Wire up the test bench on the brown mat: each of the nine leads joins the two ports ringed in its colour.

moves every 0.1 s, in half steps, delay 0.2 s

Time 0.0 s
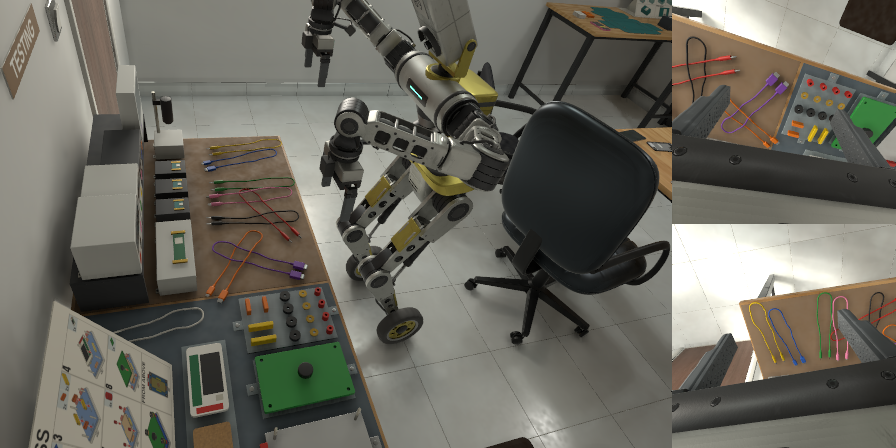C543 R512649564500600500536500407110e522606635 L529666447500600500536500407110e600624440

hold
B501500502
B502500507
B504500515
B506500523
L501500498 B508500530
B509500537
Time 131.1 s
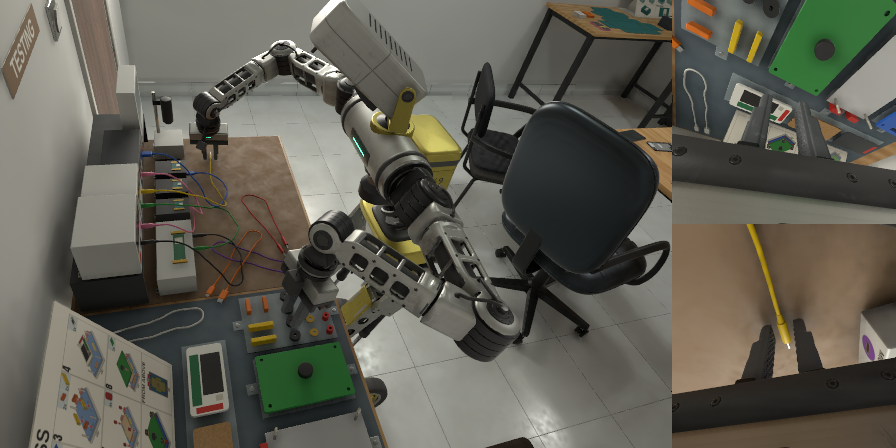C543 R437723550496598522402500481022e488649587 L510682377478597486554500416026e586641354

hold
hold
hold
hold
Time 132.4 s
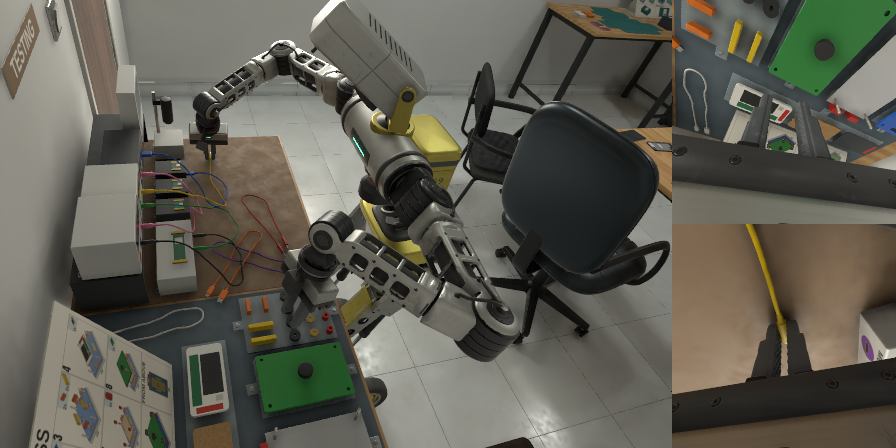C543 R437723550496598522402500481009e488649587 L510682377478597486554500416026e586641354

R562484510
R588492507500496500500
R602492488500490500500
R601488466500482498500
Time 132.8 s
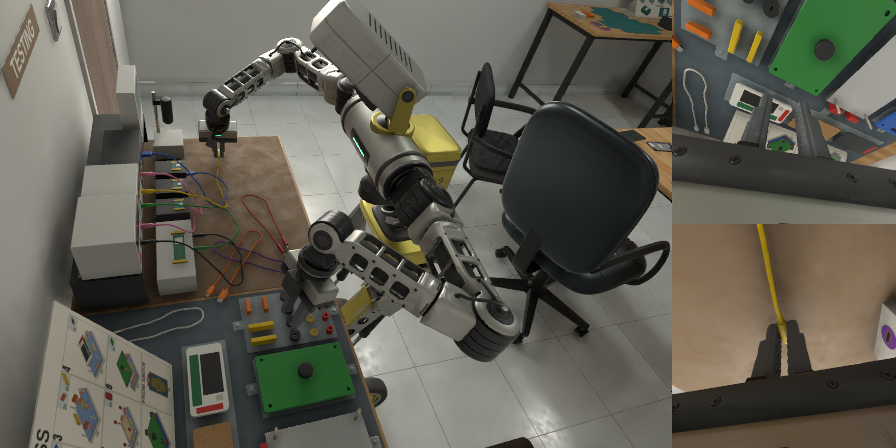C543 R449721552495598522402499480009e496648593 L510682377478597486554500416026e586641354

R588480442500472498500
R569474425500464498500
R543468412500462500500e449492466
R518464405500460500500
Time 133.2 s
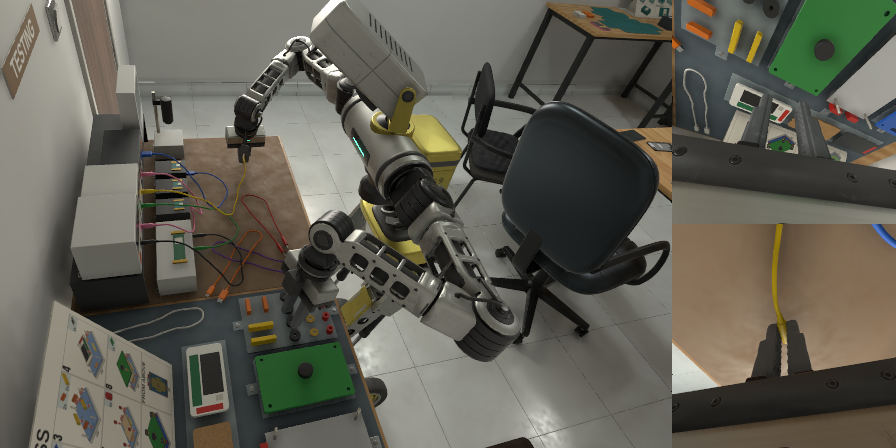C543 R467717541491598520408499462009e498648595 L510682377478597486554500416026e586641354

R496460404500460498500
R484458405500460498500
R488454408500460500500
R507452412500458500500
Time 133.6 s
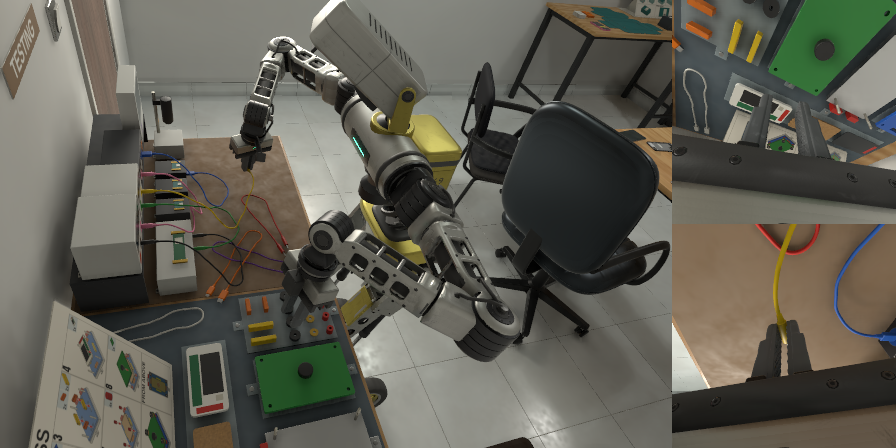C543 R468709523487597518420500439009e487646586 L510682377478597486554500416026e586641354

R527452419500456500500
R541454422498456500500
R541458418498458500500e463472425
R532466409500460500500e462470409
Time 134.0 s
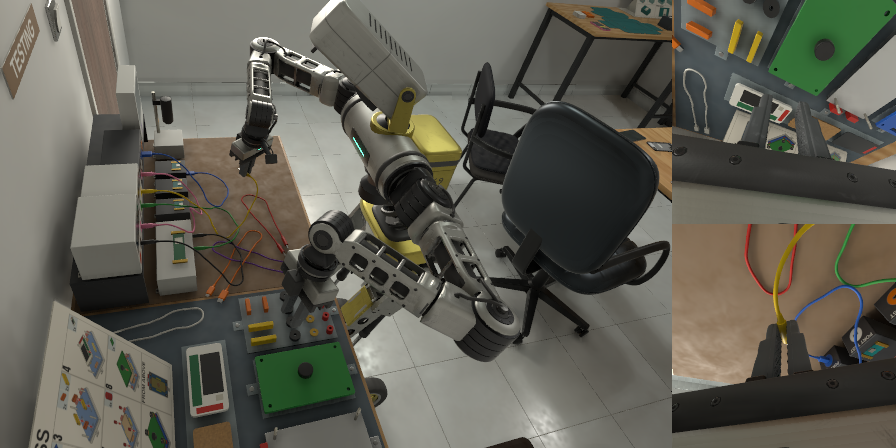C543 R471699505481597513443500418009e475642571 L510682377478597486554500416026e586641354

R514478397500466500500
R498488388500470500500
R485494384498472498500
R481498383498472500500
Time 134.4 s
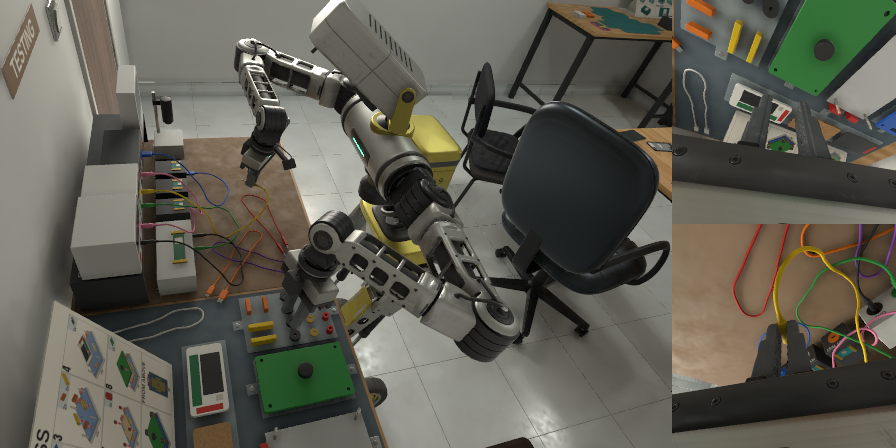C543 R477693485479597508468500405009e467637552 L510682377478597486554500416026e586641354

R479498383498474500500
R477498383500474500500
R477498383498474500500
R477500383498474502500
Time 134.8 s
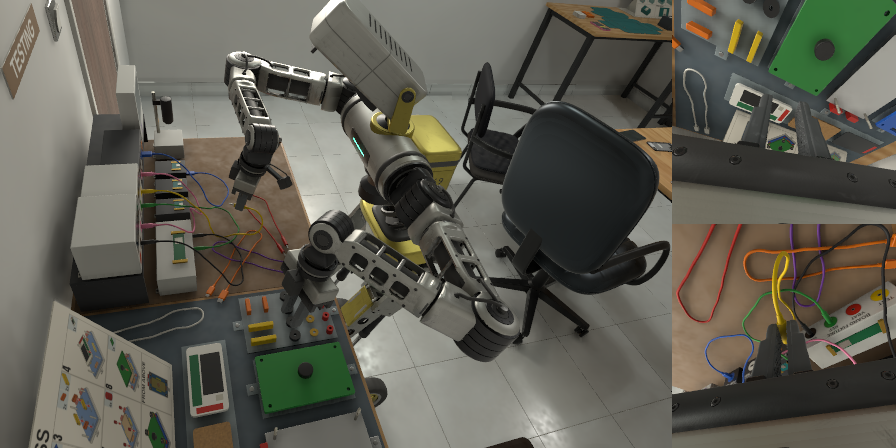C543 R472692457479598503489501401009e465637525 L510682377478597486554500416026e586641354

R476514391498472502500
R476532405498472500500
R475564435498472500500
R475592463498472502500
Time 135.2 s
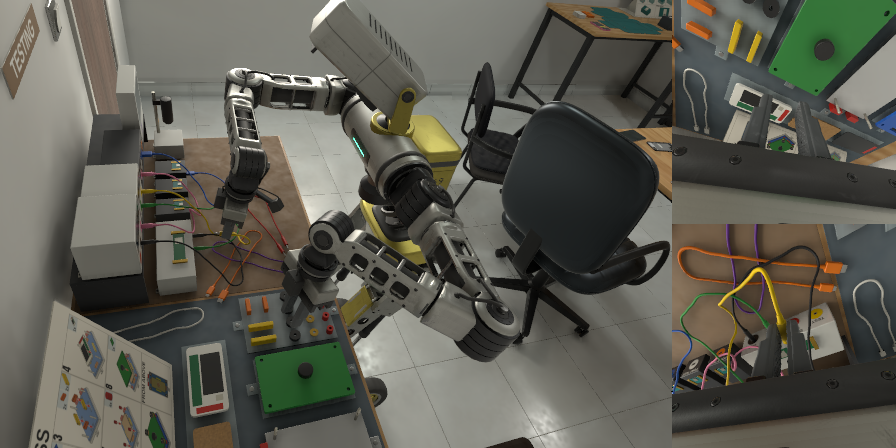C543 R469694436478598499507500400009e468638510 L510682377478597486554500416026e586641354

R475598485498476502500
R478588493500482500500
R482564497500490500500
R484544499
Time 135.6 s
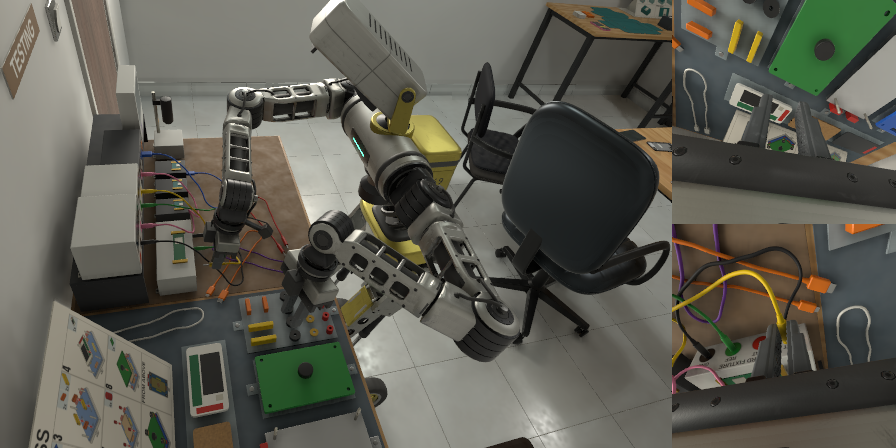C543 R464711428479598494525500403009e470647503 L510682377478597486554500416026e586641354

R490522500
hold
hold
hold
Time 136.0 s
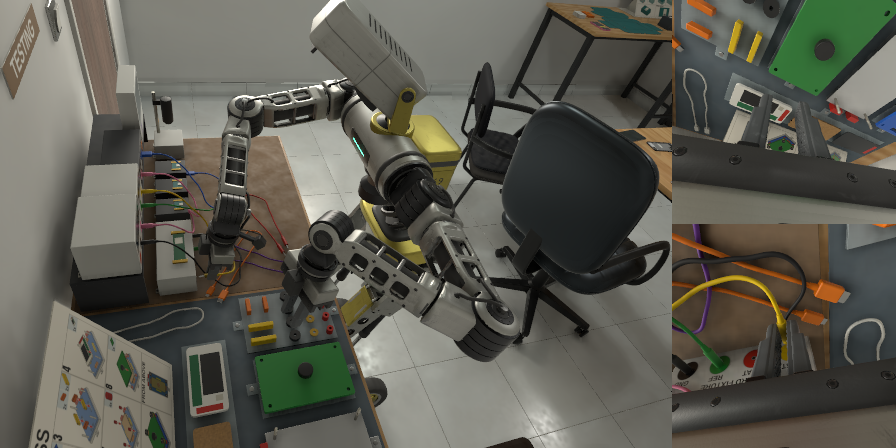C543 R462719428479598494528500404009e471652502 L510682377478597486554500416026e586641354

R496500500
R492500500
R490500498
R490500496
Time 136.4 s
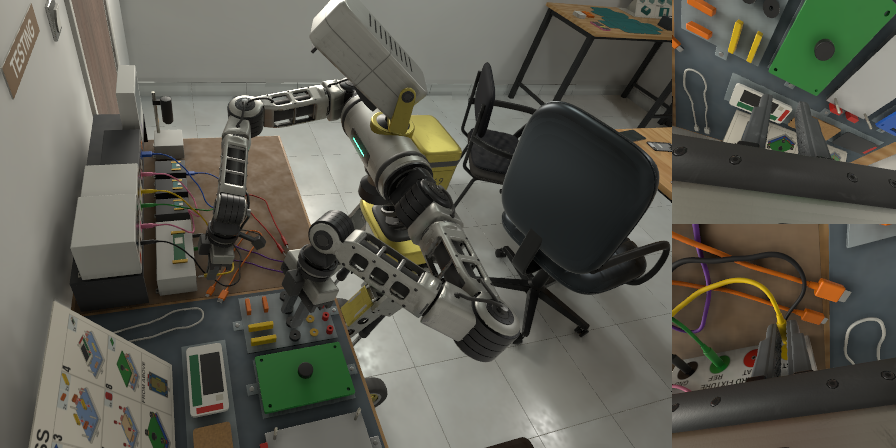C543 R461719428479597494528500404009e471652502 L510682377478597486554500416026e586641354

R490500496
R488500496
R486500497
R484500497
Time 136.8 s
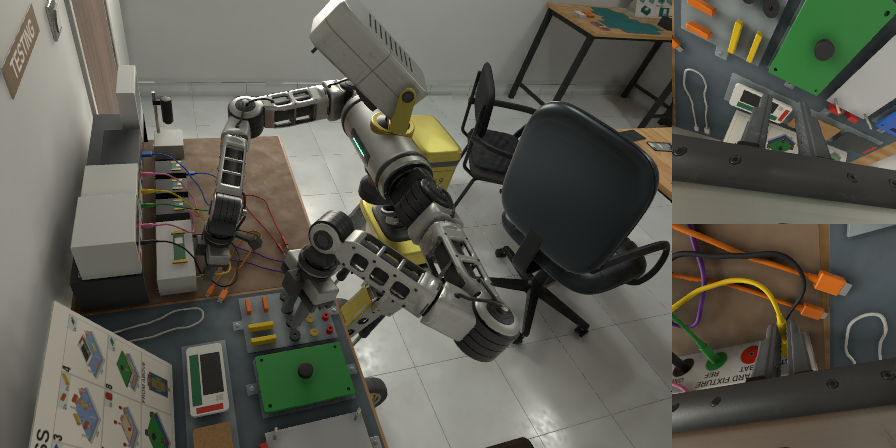C543 R459719427479598494528500404009e471652502 L510682377478597486554500416026e586641354

R486500497
R482500497
R478500495
R476500495
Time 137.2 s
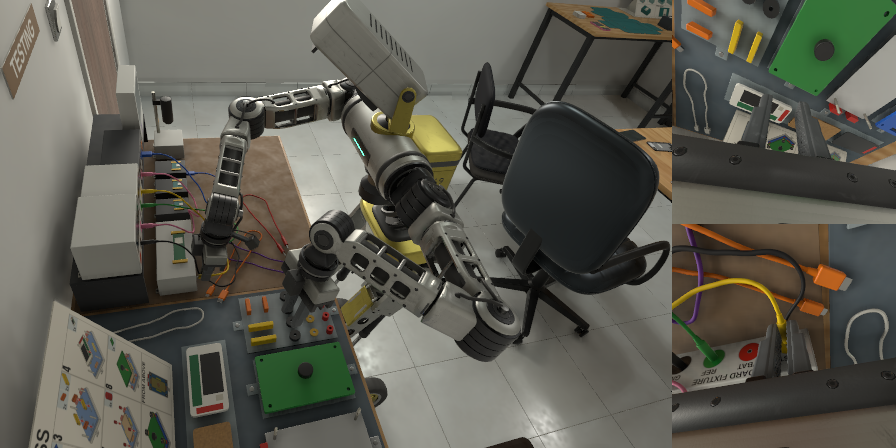C543 R458719427480598494528500404009e471653501 L511682378478597486554500416026e586641354

R474500495
R476500495
R472500493
R468500493
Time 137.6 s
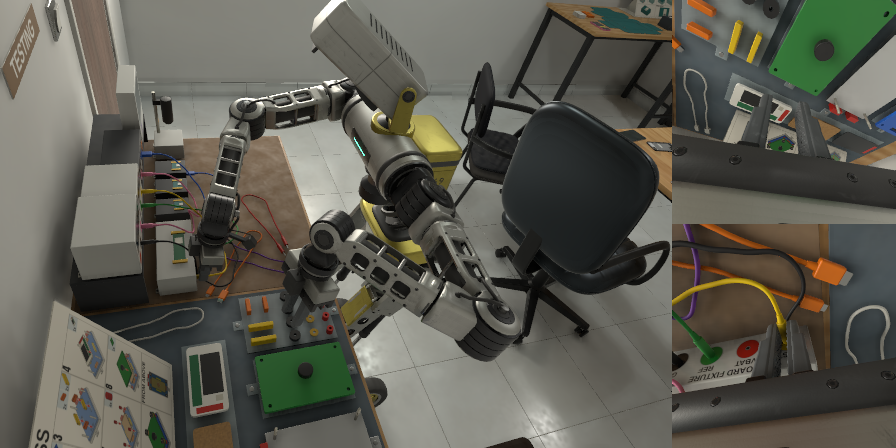C543 R457719426481598495529500404009e472653500 L511682378478597486554500416026e586641354

hold
hold
R498504498500500500500
hold
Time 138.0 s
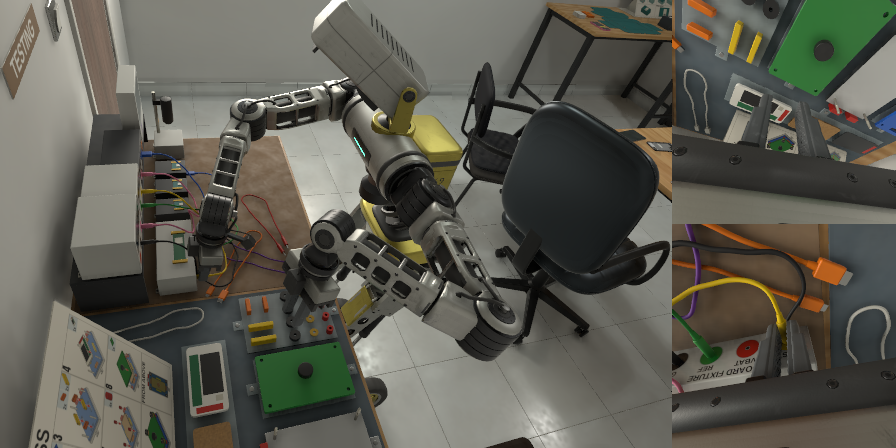C543 R457719426483598495529501404009e472653500 L511682378478597486554500416026e586641354

hold
R496504498
R500500500500500500500
hold
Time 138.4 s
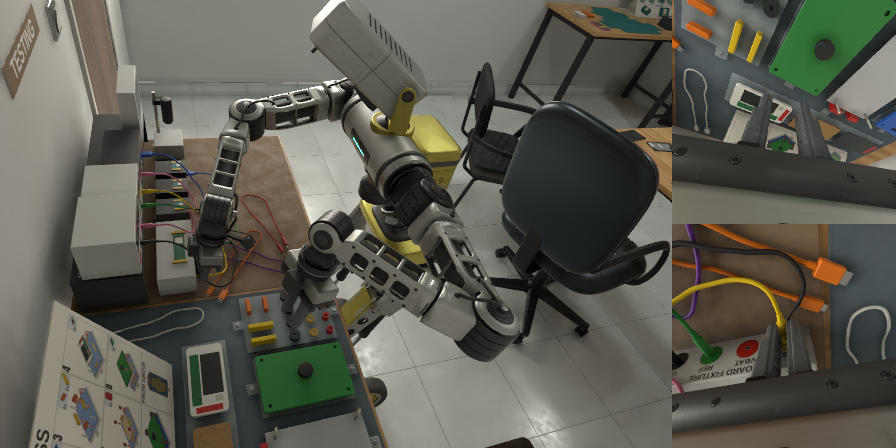C543 R457719426483598496528501404009e472653500 L510682378478597486554500416026e586641354

hold
hold
hold
R500500500500500500513
hold
